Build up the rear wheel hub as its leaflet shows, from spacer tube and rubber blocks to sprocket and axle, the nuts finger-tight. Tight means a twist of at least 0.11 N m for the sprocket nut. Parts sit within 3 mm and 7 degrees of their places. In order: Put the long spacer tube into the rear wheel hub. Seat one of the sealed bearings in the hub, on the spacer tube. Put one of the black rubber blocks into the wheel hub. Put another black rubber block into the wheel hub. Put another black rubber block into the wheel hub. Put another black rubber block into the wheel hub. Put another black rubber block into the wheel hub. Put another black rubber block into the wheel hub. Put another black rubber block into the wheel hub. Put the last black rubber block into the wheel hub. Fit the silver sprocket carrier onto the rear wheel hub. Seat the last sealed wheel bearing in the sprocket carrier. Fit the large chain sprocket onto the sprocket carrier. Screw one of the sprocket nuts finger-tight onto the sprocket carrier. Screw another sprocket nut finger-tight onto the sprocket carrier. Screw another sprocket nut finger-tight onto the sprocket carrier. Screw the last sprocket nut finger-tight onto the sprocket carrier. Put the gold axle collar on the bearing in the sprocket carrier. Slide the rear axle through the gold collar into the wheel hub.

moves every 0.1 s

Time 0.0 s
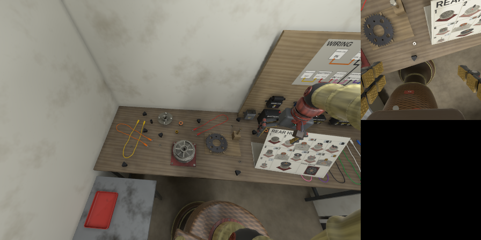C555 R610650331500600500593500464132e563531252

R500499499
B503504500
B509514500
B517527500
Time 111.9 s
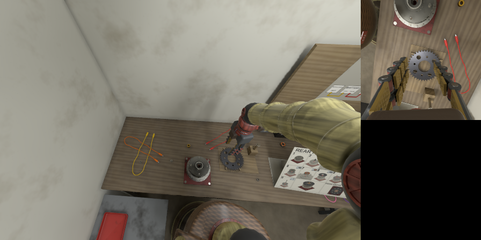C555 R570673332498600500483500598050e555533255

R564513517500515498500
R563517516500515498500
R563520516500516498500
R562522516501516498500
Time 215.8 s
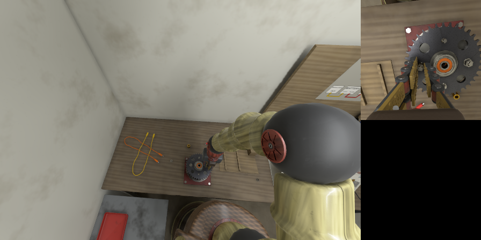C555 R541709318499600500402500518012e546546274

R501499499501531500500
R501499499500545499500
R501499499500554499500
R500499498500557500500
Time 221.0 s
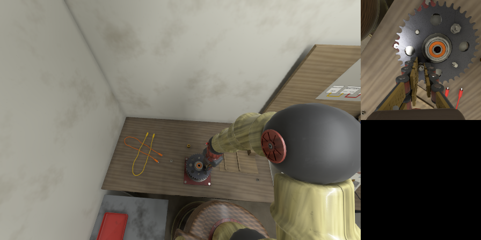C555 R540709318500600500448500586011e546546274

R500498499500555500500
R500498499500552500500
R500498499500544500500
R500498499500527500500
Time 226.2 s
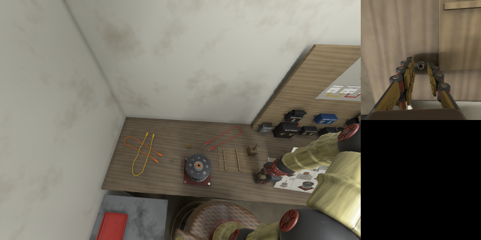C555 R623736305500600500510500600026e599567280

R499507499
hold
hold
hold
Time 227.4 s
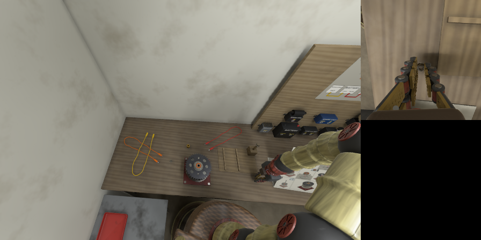C555 R617729305500600500495500600013e595564279

R455468500500475500500
R446469500500471501500
R442471501500470501500
R442473501500470502500
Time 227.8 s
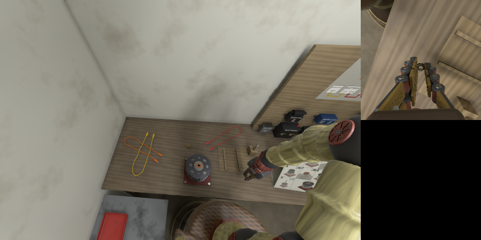C555 R595717306502600500455501589013e577552274

R441475500500469502500
R441475500500469502500
R441476500500470502500
R440477499499470502500
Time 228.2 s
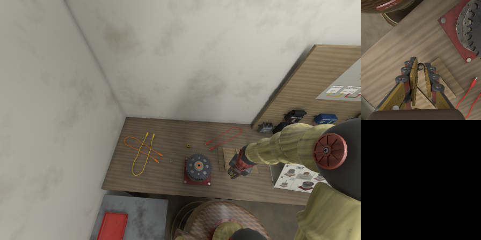C555 R570707307502600500420501560012e560543266

R440478500499469502500
R440479500499469503500
R440481500499470503500
R442482500500471503500
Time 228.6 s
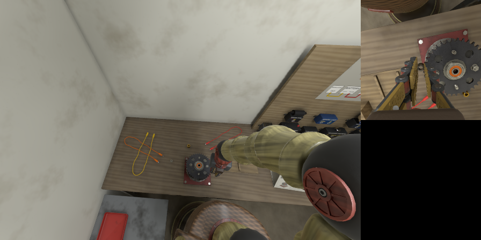C555 R544698308502600500402502519012e549538258

R449487500500475503500
R458493499499480502500
R472500499499488502500
R484505500
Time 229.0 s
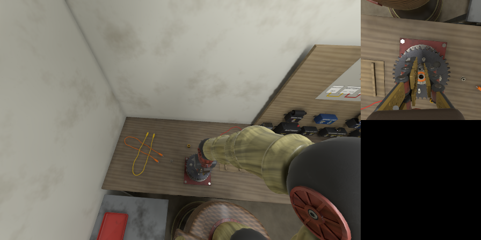C555 R529696308501600500400501494012e544538256

R494504499
hold
hold
hold
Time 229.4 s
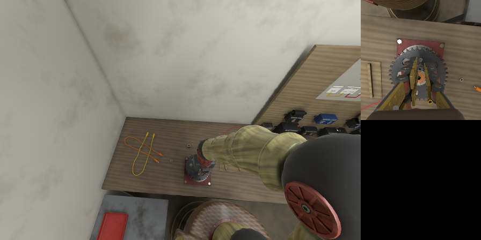C555 R527697308500600500400500495012e543538257

hold
R501499500
hold
hold
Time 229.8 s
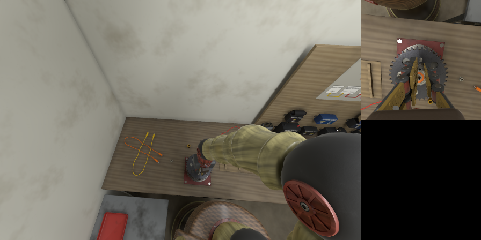C555 R528698308500600500400500494012e543538258

hold
R500506498
R500514498
R500519499
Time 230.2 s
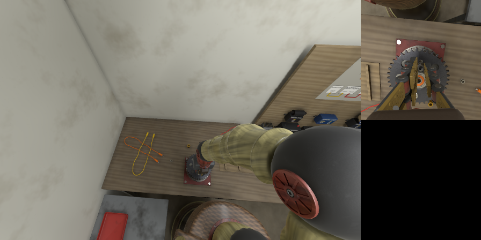C555 R527702308500600499400500494012e542540261

R501518499
R501514499
R501509498
R501504497
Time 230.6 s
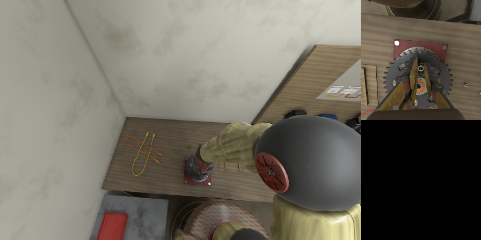C555 R528708308500600500400500494012e540543267

hold
hold
R500499499500516500500
R500499499500533500500
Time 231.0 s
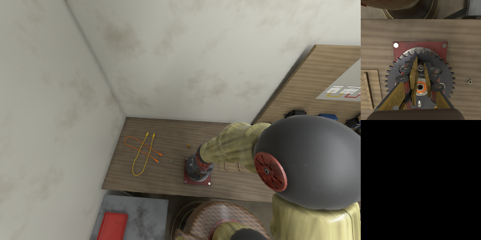C555 R527708308500600500401500511012e540544267

R500499499500546500500
R500499499500554499500
R500499499500558499500
R501499499500558499500
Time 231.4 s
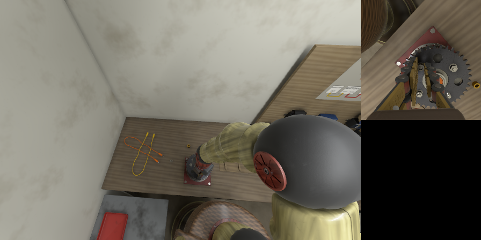C555 R527708308500600500439500579012e540544267

R501499499500558500500
R501499499500559500500
R501499499500559499500
R501499498500558499500
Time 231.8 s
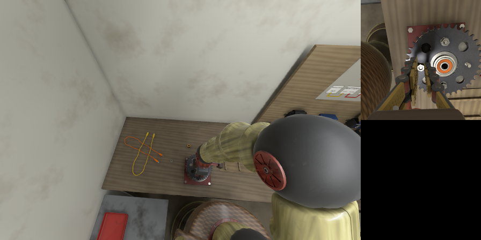C555 R528708308500600500521500598012e540544268

R500499498500558500500
R500499498500559500500
R500499498500559500500
R500499498500558500500
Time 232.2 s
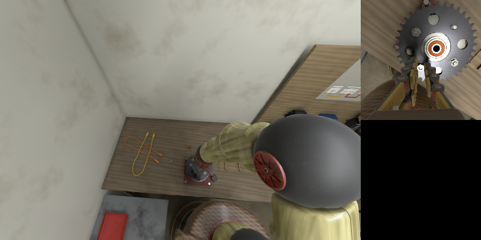C555 R527708308500600500589500546012e539544267

R500499498500558499500
R500499498500559499500
R500498498500559500500
R500498498501558500500
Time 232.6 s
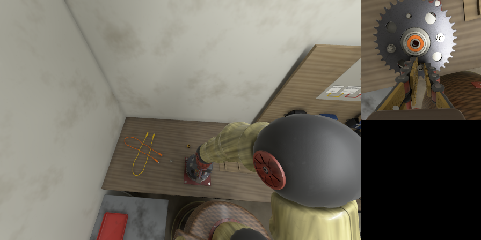C555 R527708308500600500592500462012e539544267

R500498498501558500500
R500498499500559500500
R500498499500559500500
R500498499500558500500
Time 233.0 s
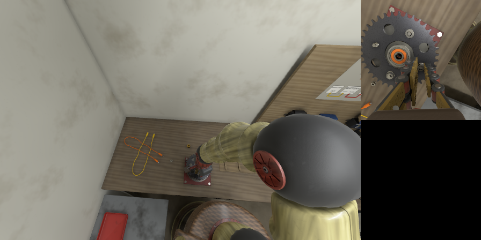C555 R527708308500600500530500404012e539544268

R500498499501558500500
R500498499501559500500
R500498499500559500500
R500498499500557500510
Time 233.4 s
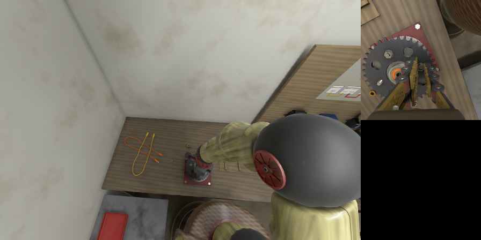C555 R527708308500600499446499416012e540544268

R500498499501550500506
R500498499501540500500
R500497499500523500500
R501497499500505500500
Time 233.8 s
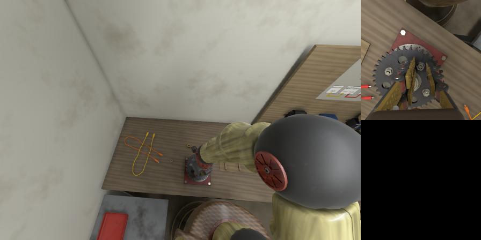C555 R527708308500600500413500451022e540543267

R501498499500485500500
R501499498500468500500
R501499498500454500500
R500498499500446500500
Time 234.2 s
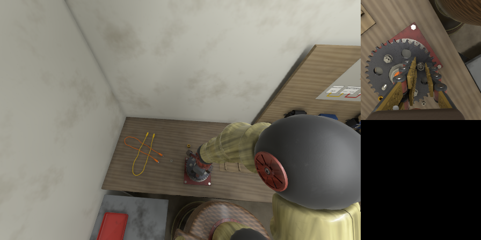C555 R527708308500600500450500413018e540543267

R500498499500443500500
R501499499500442501500
R501499498500442501500
R501498498500442500500
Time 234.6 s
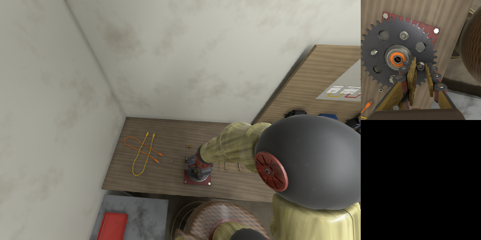C555 R527708308500600500533500406018e540543267

R500498499500441500500
R500499499500441500500
R501499499500442501500
R501498499500442501500
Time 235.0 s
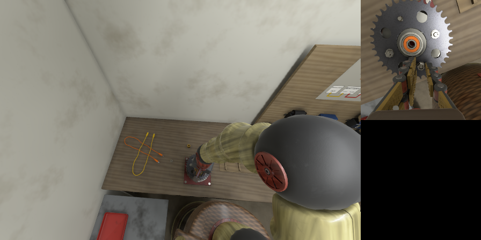C555 R527708308500600500594500465018e540543267

R501498499500442500500
R501499499500442500500
R500499499500441500500
R500499499500441500500
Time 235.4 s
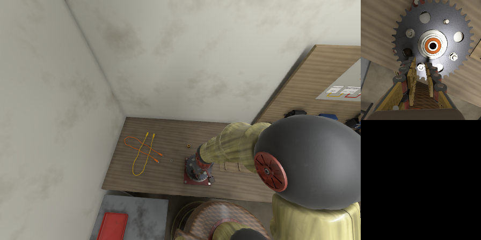C555 R527708308500600500586500550018e540543267

R501499499500442500500
R501499499500442501500
R501499499500442501500
R500499498500442500500
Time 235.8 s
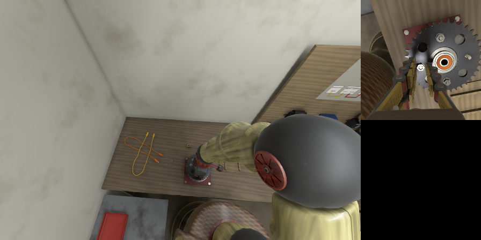C555 R527708308500600500518500598018e540543267

R500499498500442500500
R500499499500442500500
R501499499500441501500
R501499499500441501500
